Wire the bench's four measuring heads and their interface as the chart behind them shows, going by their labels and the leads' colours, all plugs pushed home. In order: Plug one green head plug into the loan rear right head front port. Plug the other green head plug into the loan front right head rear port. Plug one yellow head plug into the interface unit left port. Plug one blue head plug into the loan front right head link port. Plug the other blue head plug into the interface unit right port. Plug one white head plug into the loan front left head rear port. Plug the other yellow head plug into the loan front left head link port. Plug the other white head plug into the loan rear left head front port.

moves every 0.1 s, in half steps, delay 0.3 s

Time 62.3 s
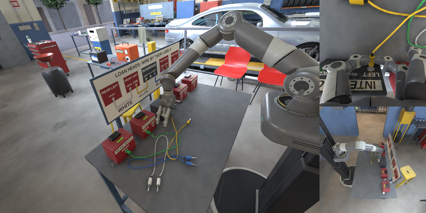C535 R501656441497600495446494416007t500482658i530597675m500512661r470597675e581526441

Rt500495500m500504500
R501500502501500504500t500494499i500512493m500508499r500512492
R504502499508498512500t500498499i500516490m500506499r500516490
R509504497514496521500i500516489r500520487
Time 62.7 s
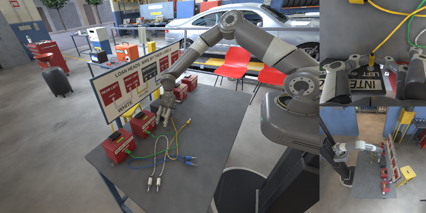C535 R501656441495600497446495416013t500479658i530600674m500515661r470600674e581525441

R513504493516494526500t500501500i500513490r500515489
R511504494516494526500i500509492e505456473
R508504493511496519500i500506495e489462464
R506504494507496514500
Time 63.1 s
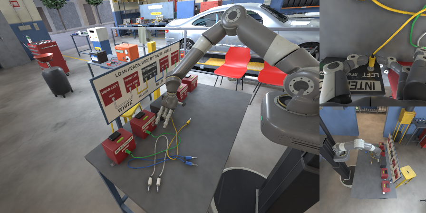C535 R502657441484599504448495415022t500476657i530616664m500521660r470618662e583521440

R502502499508498512500i500502499r500501499
R504502499508498512500e469474449
R504500494505498509500
Re489490481
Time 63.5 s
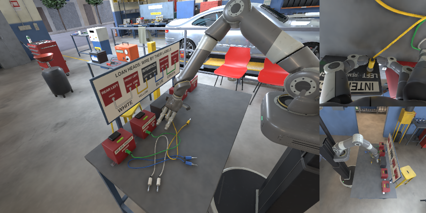C535 R503658440470595511452495413022t500476658i530624657m500521660r470624657e582512432

hold
hold
hold
Rt500505500m500495500
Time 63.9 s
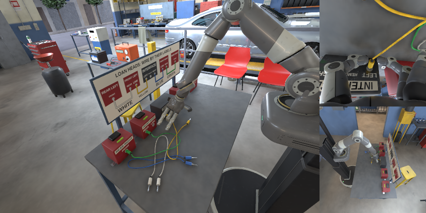C535 R504658439465593513453495412022t500476658i530625657m500521660r470624657e577508425

hold
Rm500495500
Rt500504500m500495500
Rm500495500
Rt500503500m500495500
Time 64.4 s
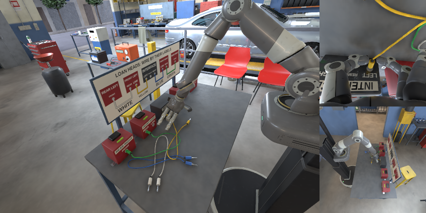C535 R504658439466593513453495412016t500479658i530624657m500518660r470624657e577508424

Rt500499500m500495500
Rm500494500
Rm500494499
Rm500493499
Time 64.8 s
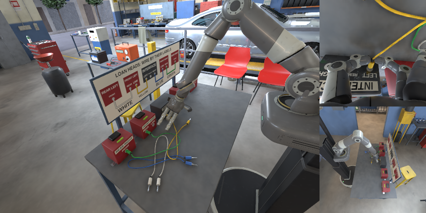C535 R504658439466593513453495412008t500482658i530624657m500514661r470624657e577508424

Rm500493499
Rt500503499m500496498r500499501
Rt500506497i500497503m500493495r500496504
Rt500508497i500492506m500490494r500493506
